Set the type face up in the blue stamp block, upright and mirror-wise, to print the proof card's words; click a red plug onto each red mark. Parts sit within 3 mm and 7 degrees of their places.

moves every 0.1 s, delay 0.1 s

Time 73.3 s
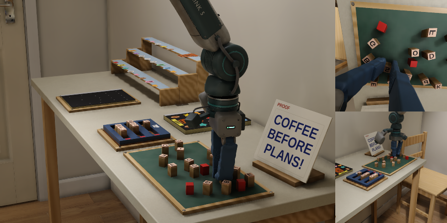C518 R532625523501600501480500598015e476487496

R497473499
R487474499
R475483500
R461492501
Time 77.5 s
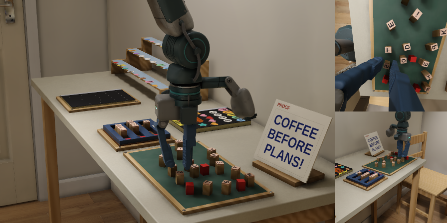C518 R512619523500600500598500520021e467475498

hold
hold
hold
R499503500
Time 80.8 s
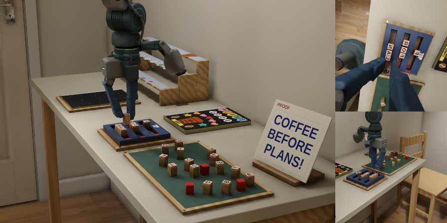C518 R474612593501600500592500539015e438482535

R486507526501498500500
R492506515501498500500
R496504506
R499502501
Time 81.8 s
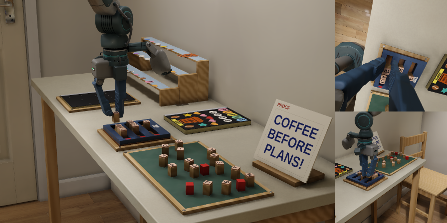C518 R468616604501600500591499542015e436488540

hold
hold
R500499498
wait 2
R500500499
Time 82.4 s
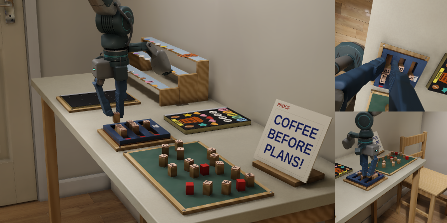C518 R469616603501600500591499542015e436488540

R500502499
R500504499
R500504499
R500504499
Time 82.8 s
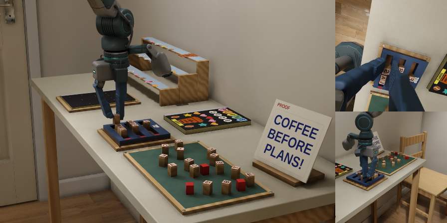C518 R469618603500600500591500542015e436489540

R500504499
R500504499
R500504499
R500504498
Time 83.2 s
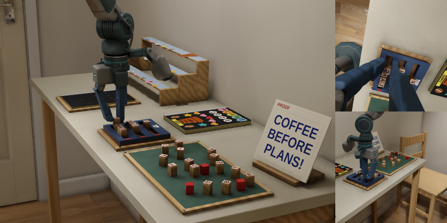C518 R469621603500600500591499542015e437491541

R499504498
R500505499
R500503499
R500500499
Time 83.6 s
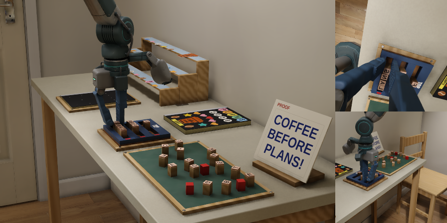C518 R469623603500600500591500542015e437492542

hold
hold
R500498499500500500510
R500498499500500500506
hold
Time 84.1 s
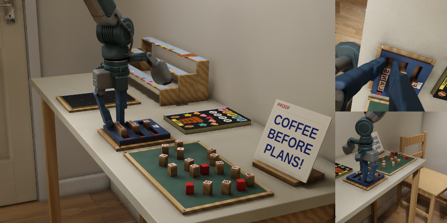C518 R469623603501600500591499542020e437493542

hold
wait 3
R501497499
R501492499
R500485499
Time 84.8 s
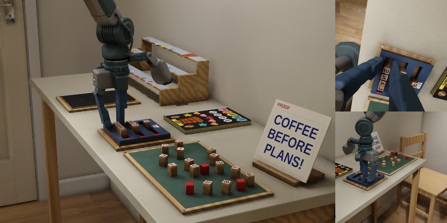C518 R469623603500600500591500542021e437493542

R501482496500498500500
R504484490500495500500
R509488479500488500500
R514489468500480500500
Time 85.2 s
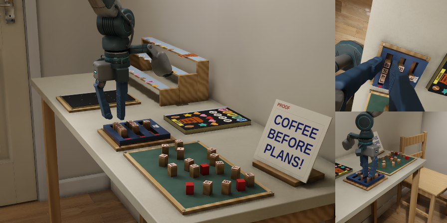C518 R470616601501600500588499548021e437486538

R519490457500473500500
R523493449500468500500
R524496445500465500500
R524498445500464500500
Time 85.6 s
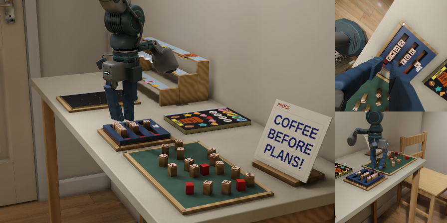C518 R479613581501600501560499580021e444477527

R524498445499464500500
R525498445499464500500
R525500445499464500500
R524503445499464500500
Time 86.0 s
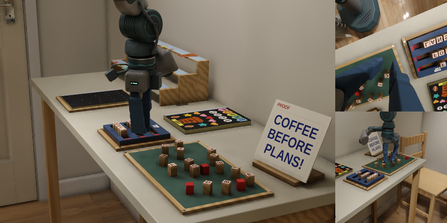C518 R489613561501600501516499599021e450473518

R522505448499466500500
R520507454500470500500
R515508464499477500500
R510508477499484500500
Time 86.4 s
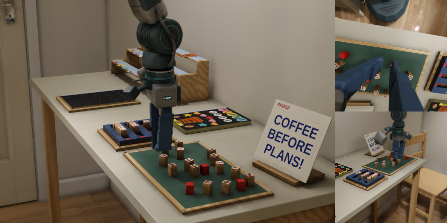C518 R501616536500600501462499592021e460472505

R504506488499491499500
R501503495
R499501499
hold
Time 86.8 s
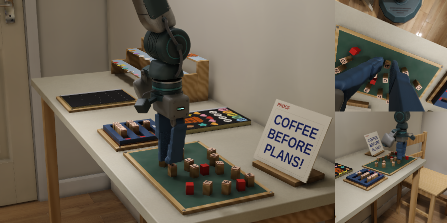C518 R503619532501600500451500587021e462473504

hold
hold
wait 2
R498498501
hold
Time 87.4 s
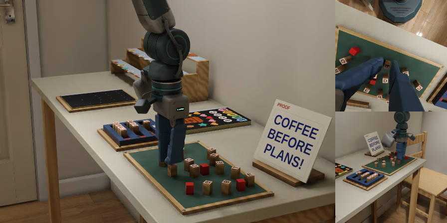C518 R503619532501600500452500588021e462473504

R499499501
hold
hold
R499503499
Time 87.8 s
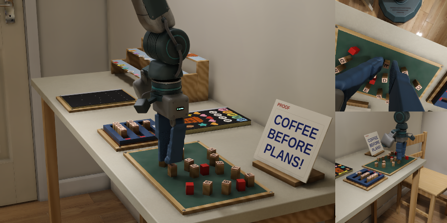C518 R503619532501600500452500588021e462473505

R499507499
R499509500
R499509500
R499507499
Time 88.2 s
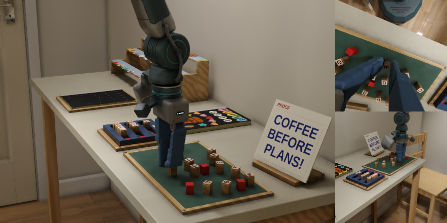C518 R503622532501600500452500588021e463475505

R500505497500500500491
hold
hold
hold
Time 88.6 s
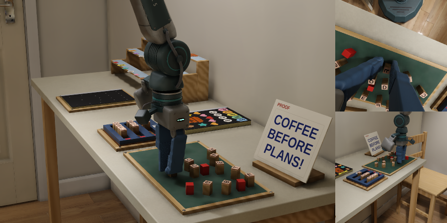C518 R503625532500600500452500588017e465477506

hold
hold
R499496500500500500496
R499484500
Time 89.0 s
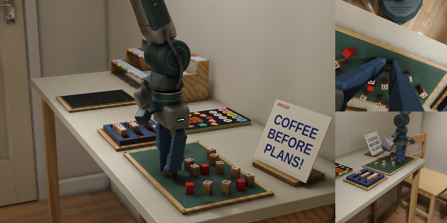C518 R503625532501600500452500588015e464477506

R499473501500499500500
R497475506500496500500
R496484513500491500500
R494489527500482500500
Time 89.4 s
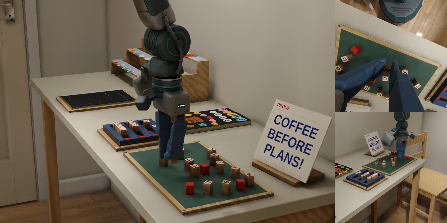C518 R503616533501600500449500586015e461471504

R491490540500474500500
R488493551500467500500
R487496557500463500500
R487498559500461500500
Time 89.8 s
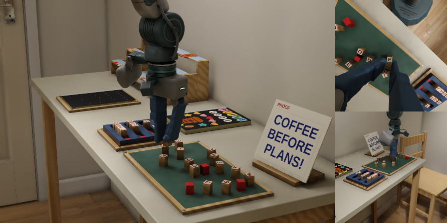C518 R499612549501600500421501562015e456472512

R487498559501461501500
R487498559501461501500
R488499558501462500500
R489502552501466500500
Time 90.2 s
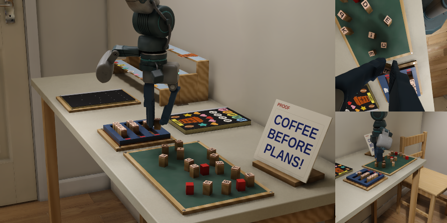C518 R493612575500600500400500506015e450480525

R490506544501471500500
R493507531501479500500
R496506518501487499500
R499503507501494500500
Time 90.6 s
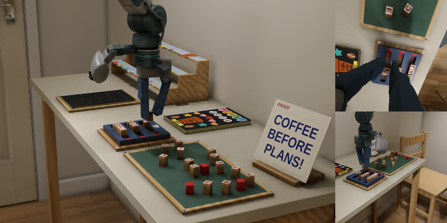C518 R489614595500600500407500463015e447490534

R500502501
hold
hold
hold
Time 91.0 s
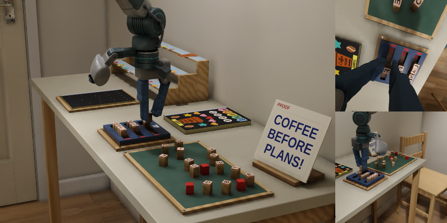C518 R489616598500600500409500458015e447492536

hold
hold
R500498498
hold
hold
R500499498
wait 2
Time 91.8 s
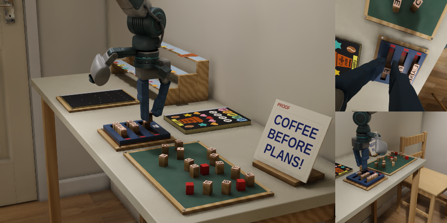C518 R489616597500600500409500458015e447492535

R500501499
R500503498
R500504498
R499504499
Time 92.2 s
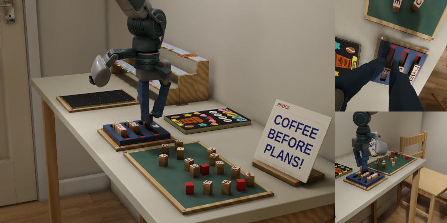C518 R489617597500600500409500458015e447493536

R499505499
R499505499
R500504499
R500503499
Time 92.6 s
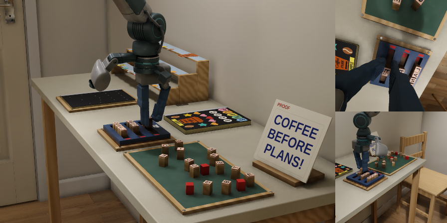C518 R489620597500600500409500458015e447495536

R500504499
R500504499
R500504499
R499502499
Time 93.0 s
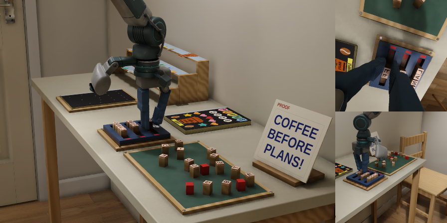C518 R489622597500600500409500458015e448497537

R499500498
hold
hold
R500499499500500500510
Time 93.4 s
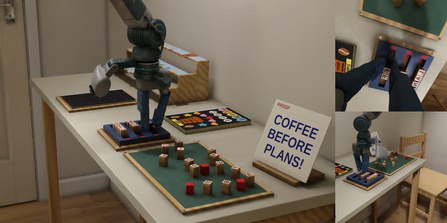C518 R489623597500600500409500458015e448497537

R500499499500500500506
hold
hold
hold
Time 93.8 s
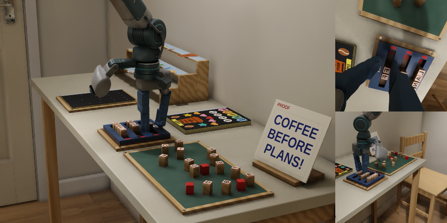C518 R489623597500600500409500458021e448497537

R499498499
R498496498
R498490498
R500483498
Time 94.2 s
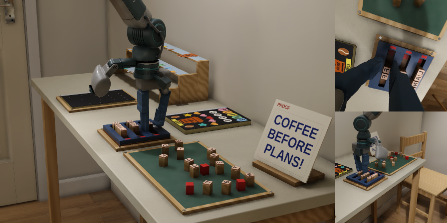C518 R489622597500600500409500458021e447495537

R502482495500497500500
R504485489500493500500
R509488478500486500500
R514489467500479500500
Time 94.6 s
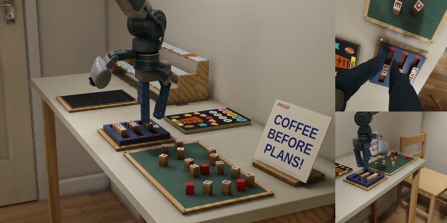C518 R490616594500600500413500451021e448489533

R517492457500474500500
R520496452500470500500
R521499450500468500500
R521501449499467500500
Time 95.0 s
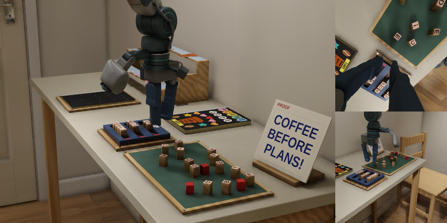C518 R497614578500600501435501424021e452483526

R519504453499470499500
R516507459500474499500
R511508470499481500500
R507507481499488500500
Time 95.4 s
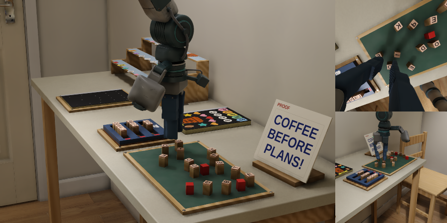C518 R506616558500600501475501403021e459480516

R503505492499494499500
R501503497
hold
R499499500500500500500
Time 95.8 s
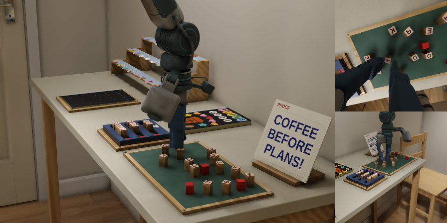C518 R508619553501600500487500401021e461481514

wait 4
R498499500
R498499501
hold
hold
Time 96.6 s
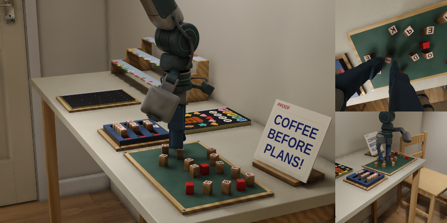C518 R508619553500600500487500401021e461481514

hold
R499502499
R499506499
R500509499
R500510500
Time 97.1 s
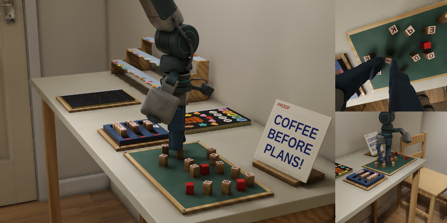C518 R508621553500600500487500401021e462483515

R499508501
R499504502500500500491
R499501501
hold
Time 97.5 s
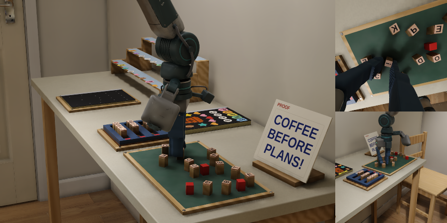C518 R508624554500600500487500401019e463485516

hold
hold
hold
R499496499
R499485499
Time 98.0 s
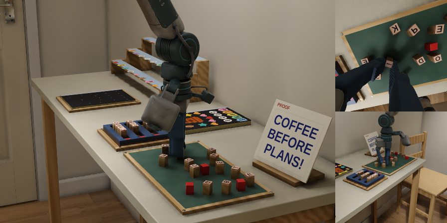C518 R508624554500600500487500401015e463485516

R499473500
R495474505500503500500
R489483511500506500500
R480489522500512500500
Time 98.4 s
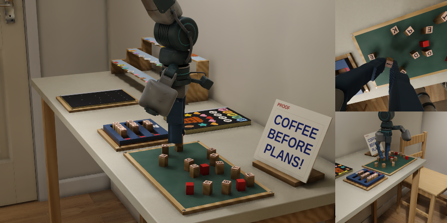C518 R506615556501600500482500402015e459479515

R472490532500517500500
R465492540500522500500
R461496545500525500500
R459498546501526501500
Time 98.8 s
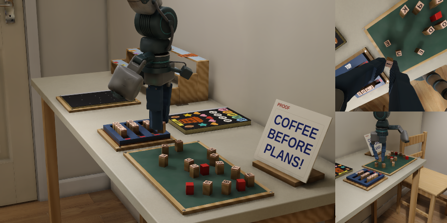C518 R494612570501600500456500410015e452477521

R459499546501526501500
R459499546501526500500
R460500545501525500500
R464502541501523500500
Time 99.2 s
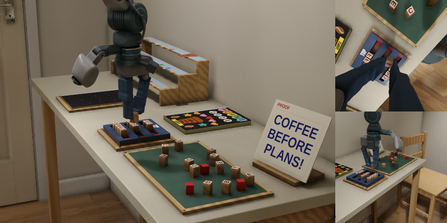C518 R476612591501600499425500434015e441480532

R469505535501520501500
R478507524501514501500
R487506514501509500500
R495504505
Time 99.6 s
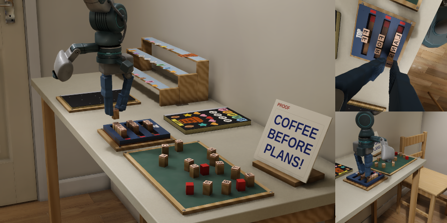C518 R463615605501600500410500457015e433487541

R499501500
hold
hold
R500499499
hold
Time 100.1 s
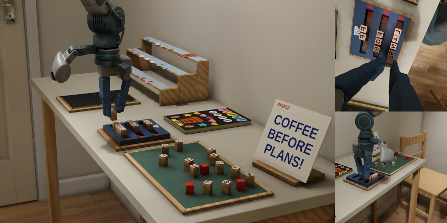C518 R463616605501600500409501458015e433488541

hold
hold
R501498498
R501498497
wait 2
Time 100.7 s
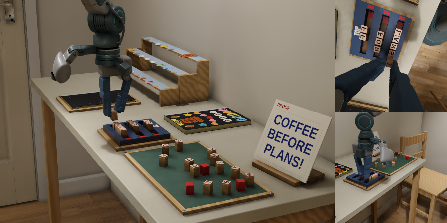C518 R463616605501600500409501458015e433487541

hold
R500500499
R499502499
R499504499
R499504499
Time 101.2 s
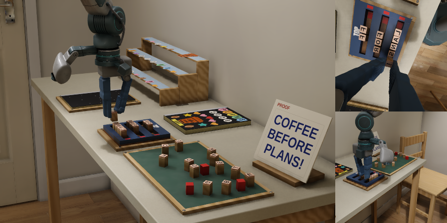C518 R463617605501600500409501458015e433488541

R500504499
R500504499
R500504499
R500504498
